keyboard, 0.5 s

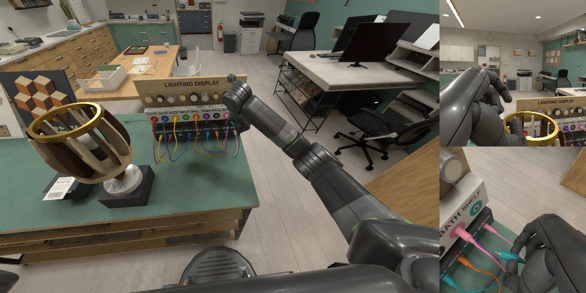R 55 417 511, -45 85 29, 88 36 30, 1, tips 17 35 106, 19 56 108, 6 46 62, -10 43 55, -23 43 50. L -440 132 173, 66 49 57, 21 61 -76, 15, tips 17 -26 106, 17 -68 108, 6 -43 74, -10 -41 65, -21 -39 59. Base. Head -6 47. Camera 605, 0 73 68, 100 0 0

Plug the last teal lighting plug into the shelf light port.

R> d27 f28 w45 k2 e11 j3 x1 thumb 1 7 -4 index 1 -6 -5 ring 0 0 1 little 1 -1 0 L> w1 x1
